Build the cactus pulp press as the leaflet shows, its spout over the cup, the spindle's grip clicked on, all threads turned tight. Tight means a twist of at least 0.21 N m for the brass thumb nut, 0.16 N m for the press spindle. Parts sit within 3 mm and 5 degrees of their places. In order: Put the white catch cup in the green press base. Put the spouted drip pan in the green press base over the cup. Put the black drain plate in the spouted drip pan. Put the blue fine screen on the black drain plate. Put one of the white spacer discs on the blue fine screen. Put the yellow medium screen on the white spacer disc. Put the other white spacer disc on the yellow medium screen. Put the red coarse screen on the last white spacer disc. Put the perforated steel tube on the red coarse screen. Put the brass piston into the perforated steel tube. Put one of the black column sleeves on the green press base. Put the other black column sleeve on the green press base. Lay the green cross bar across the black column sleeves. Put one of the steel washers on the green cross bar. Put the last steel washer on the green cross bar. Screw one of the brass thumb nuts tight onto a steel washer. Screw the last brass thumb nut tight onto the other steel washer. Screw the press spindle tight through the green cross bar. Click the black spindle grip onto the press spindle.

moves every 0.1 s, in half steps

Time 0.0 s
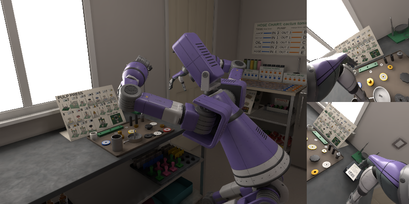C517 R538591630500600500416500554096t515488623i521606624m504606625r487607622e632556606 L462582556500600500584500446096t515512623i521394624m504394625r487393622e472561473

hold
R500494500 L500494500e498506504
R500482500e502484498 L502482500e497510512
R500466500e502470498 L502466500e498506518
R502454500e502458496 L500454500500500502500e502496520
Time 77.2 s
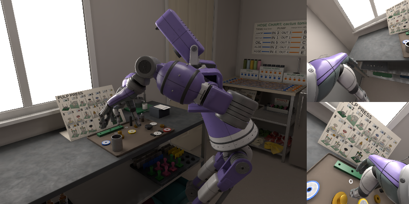C517 R434626568501600500439500579058t515510624i524583625m507583625r490540566e492551604 L468571426500600500599500490096t515512623i521394624m504394625r487393622e557552401

R462522405500490502500e469520415
R465520411498490502500e475522418
R470518425498492502500
R478514440500494502500
R486510457
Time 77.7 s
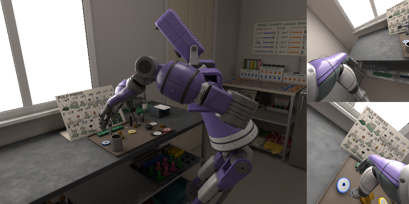C517 R426631546500600500433500575058t515510624i524583625m507583625r490540566e486557583 L468571426500600500599500490096t515512623i521394624m504394625r487393622e557552401

R489504475502498502500
R495502488502498504500
hold
hold
hold
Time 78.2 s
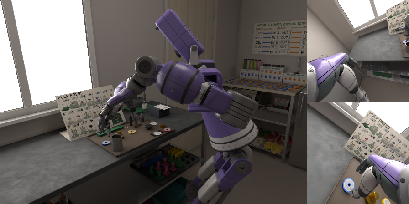C517 R424632543499600501432498574058t515510624i524583625m507583625r490540566e486558579 L468571427500600500599500490096t515512623i521394624m504394625r487393622e557552401

hold
hold
R498518502
R498536504
R498546502e502538496
R498548500e504548496
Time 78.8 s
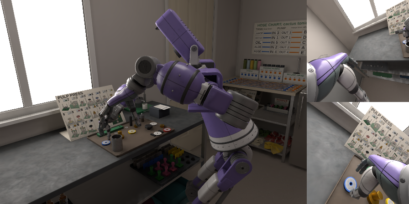C517 R424638543499600501432498574058t515510624i524583625m507583625r490540566e486562579 L468571426500600500599500490096t515512623i521394624m504394625r487393622e557552401

R500544500e504542496
R500536500500500500500e506534499
R500526500e504528500
R500516500e504520500
hold
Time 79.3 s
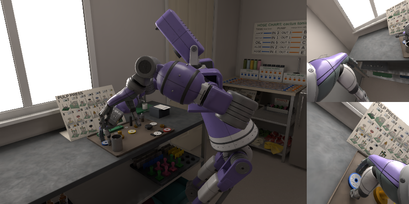C517 R424646543499600501433498574058t514510624i524583625m507583625r490540566e487571578 L468570427500600500599500490096t515512623i521394624m504394625r487393622e557552401

hold
hold
hold
Rt501506500i500495500m500495500
hold
Ri500495500m500495500
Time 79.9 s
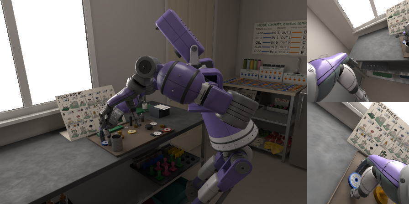C517 R424646543499600501432499574053t514512624i524580625m507579625r490540566e487571578 L469571426500600500599500490096t515512623i521394624m504394625r487393622e557552401

Ri500495500m500495500
Ri500495500m500495500
Rt501500500i500495500m500495500
Ri500495500m500495500
Ri500495500m500495500
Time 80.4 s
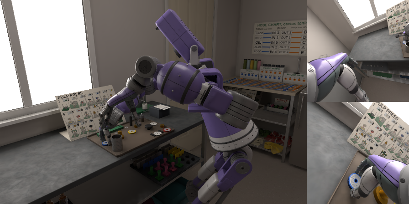C517 R424646543499600501432499574045t515512624i524572625m507572626r490540566e487571578 L469571426500600500599500490096t515512623i521394624m504394625r487393622e557552401

Ri500495500m500495500
Ri500495500m500494500
Rt500504500i500499500m500499499
Rt501508500i500499500m500498499r500500498
Rm500499499r500500497
Rt501509499i500497499m500497499
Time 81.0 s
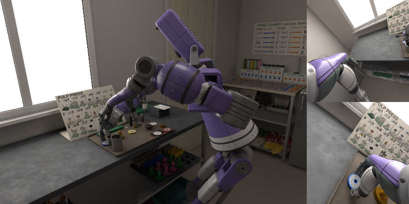C517 R424646543499600501432499574042t515512624i524570626m507569625r490540564e487571578 L469570426500600500599500490096t515512623i521394624m504394625r487393622e557552401

Rr500500497
Rm500496499r500500497
hold
R500496502
R500480502t501509500r500501498
R500462500t501508500m500497499
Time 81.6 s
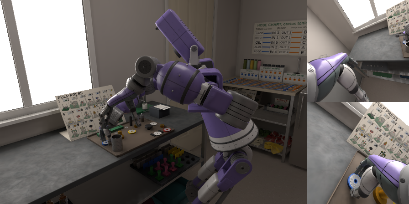C517 R424645543499600501432498574042t515513624i524570625m507569625r490541560e487570579 L468571427500600500599500490096t515512623i521394624m504394625r487393622e557552401

R500452500t500507500r500501500
R500444500
R500430500
R500432500
R500440500
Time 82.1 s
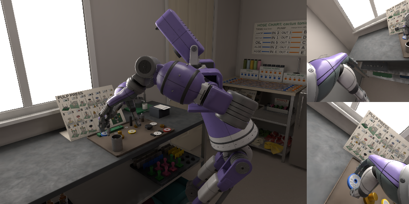C517 R424629543498600501433498574042t515513624i524570625m507569625r490542560e486561582 L468570427500600500599500490096t515512623i521394624m504394625r487393622e557552401

R500456500
R500470500
R500484500
hold
hold
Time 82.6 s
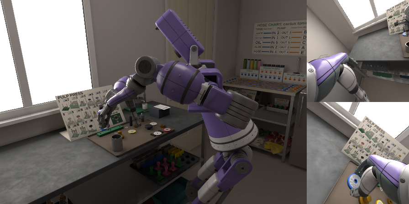C517 R424622543499600501433498574042t515513624i524570625m507569625r490542560e486557583 L468571427500600500599500490096t515512623i521394624m504394625r487393622e557552401

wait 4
R500500500498500498500
hold
R498500500498500498500
hold
hold
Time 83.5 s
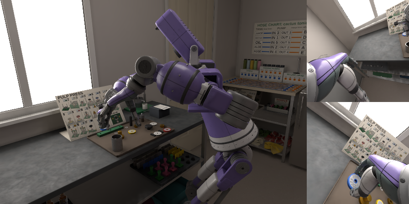C517 R424622543500600500432500574042t515513624i524570625m507569625r490542560e486557583 L468571427500600500599500490096t515512623i521394624m504394625r487393622e557552401

hold
B499499501
B495495503
B490489506
B484483510
B480478513
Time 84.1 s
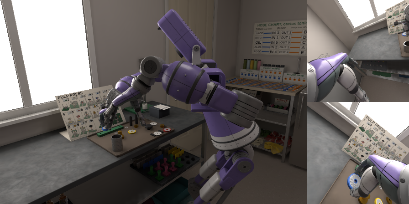C517 R428622544500600500431500573042t515513624i524570625m507569625r490542560e489557585 L474571428500600500600500492096t515512623i521394624m504394625r487393622e563552404

B476474516
B472470518
B470467520
B467463522
B466462523
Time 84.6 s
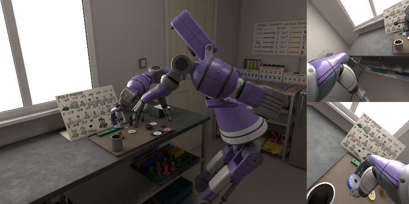C517 R444622548500600500426500568042t515513624i524570625m507569625r490542560e503557593 L499571435500600500600500499096t515512623i521394624m504394625r487393622e589552417

B466462522
Rt501507500i499497500m500498500 B468464521
B469465521
B470467520
B473471518
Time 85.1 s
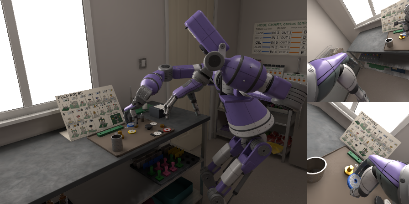C517 R463622554500600500421500562042t515513625i524570626m507570626r490542560e518557603 L526570446500600500600500507096t515512623i521394624m504394625r487393622e618552435

R500500500 B477475516
B481479513
B485484510
B490489506
hold
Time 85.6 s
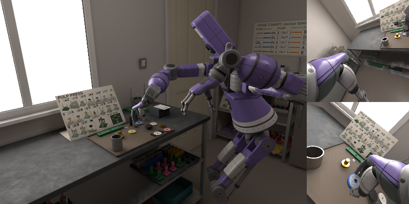C517 R472622558500600500419500558042t515513625i524570626m507570626r490542560e525557610 L540570453500600500599500511096t515512623i521394624m504394625r487393622e633552446

hold
hold
hold
hold
hold
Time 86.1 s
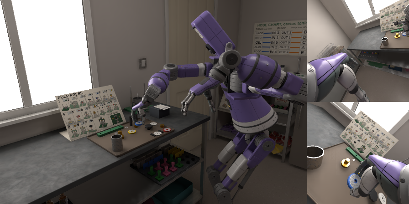C517 R473622558500600500419500558042t515513625i524570626m507570626r490542560e525557610 L541570453500600500599500511096t515512623i521394624m504394625r487393622e633552446

hold
hold
R501498514
R503496530
R504492554
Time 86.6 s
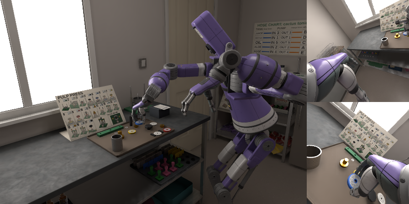C517 R473622561500600500419500558042t515513625i524570626m507570626r490542560e525556613 L541571453500600500599500511096t515512623i521394624m504394625r487393622e633552446

R508490574
R509488592
R509488602500498500500
R509486606i499495499m500496499
R509486606t500508499
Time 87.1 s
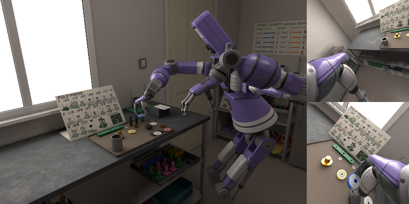C517 R475619584499600500418500557042t515513625i524570626m507570626r490542560e528552636 L541571453500600500599500511096t515512623i521394624m504394625r487393622e633552446

R509486608r500500499
R511488605
R509486606
R509486606500498498500
R509486606
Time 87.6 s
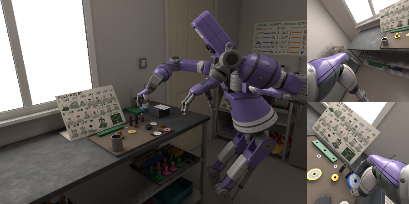C517 R477615610500600500418500557042t515513624i523570626m507569626r490542559e540550661 L541571453500600500599500511096t515512623i521394624m504394625r487393622e633552446

R509486606
R511486607502500500500
R511486605e562494558
R509486606
R505486608500500500500
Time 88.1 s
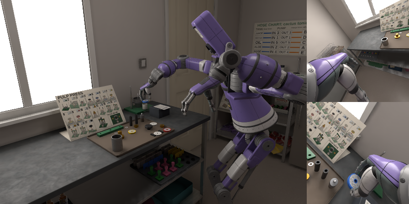C517 R480611641500600500417500556042t515513624i523570626m507569626r490542559e556549678 L541570453500600500599500511096t515512623i521394624m504394625r487393622e633552446

R501486606500498500500
R493486605
R482486602
R474486603
R466488600
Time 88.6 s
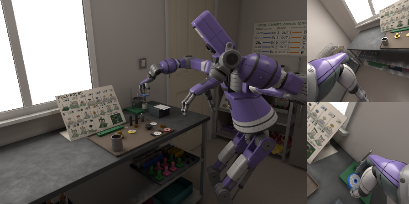C517 R477607669500600500417500555042t515513624i523570626m507569626r490542559e568551685 L541571453500600500599500511096t515512623i521394624m504394625r487393622e633552446

R458488597e491492495
R455486593
R454484595502498502500
R457488587
R460494579
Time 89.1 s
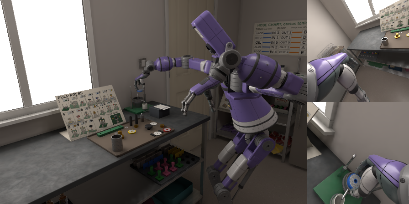C517 R466604694500600500416500554042t515513624i523570626m507569626r490542559e562550681 L541570453500600500599500511096t515512623i521394624m504394625r487393622e633552446

R470510557
R480524536
R490526519
R497520506t499507500i500496499
R498512500500500500500t499506500
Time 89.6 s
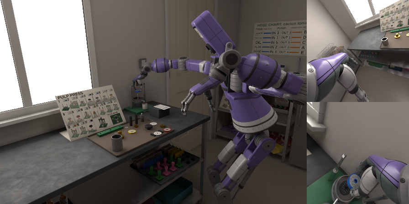C517 R461608704500600500416500554042t515513624i524570626m507569626r490542559e556553677 L541571453500600500599500511096t515512623i521394624m504394625r487393622e633552446

Rr500500501
Rt501507499
Ri499497499m499497499
hold
hold
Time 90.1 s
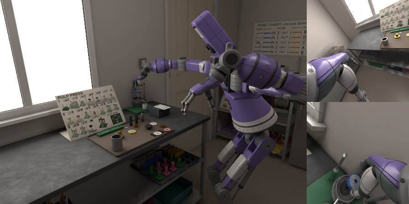C517 R461609703500600500416500554042t514513624i524570625m506569626r490542560e555553677 L541571453500600500599500511096t515512623i521394624m504394625r487393622e633552446

hold
R500506502
R500514504
R500518502
R498516500
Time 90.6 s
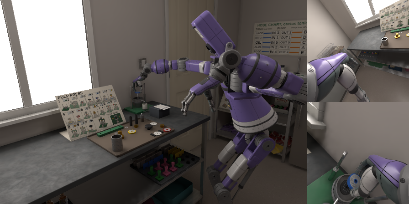C517 R461611704500600500416500554042t514513624i523570625m506569626r490542560e555554677 L541571453500600500599500511096t515512623i521394624m504394625r487393622e633552446

R500512500
R500508500
R500504500
hold
hold
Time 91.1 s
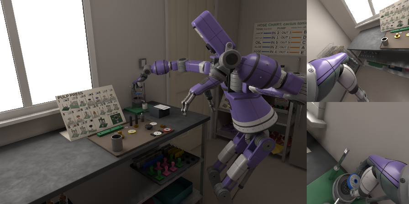C517 R461613704500600500416500554042t514513624i523570625m506569626r490542560e555555677 L541571453500600500599500511096t515512623i521394624m504394625r487393622e633552446

R500520498
R500538498
R500548500
R500544500
R500532500
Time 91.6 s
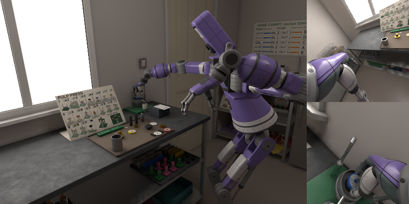C517 R461623704500600500416500554042t514513624i523570625m506569626r490542560e554559676 L541571453500600500599500511096t515512623i521394624m504394625r487393622e633552446

R500520500
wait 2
R500500500
hold
Rt500505500i500498500m500498499
Rt500502500i500499500m500499500
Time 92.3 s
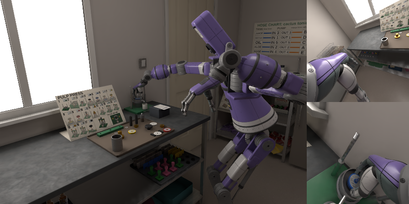C517 R461625704500600500416500554042t514513624i523570625m506569626r490542560e553560675 L541571453500600500599500511096t515512623i521394624m504394625r487393622e633552446

Rt500499500i500501500m500501500
Rt500499500i500501500m500501500
Rt500498500i500502500m500502500
Rt500497500i500503500m500503500
Rt500496500i500506500m500506500r500500501
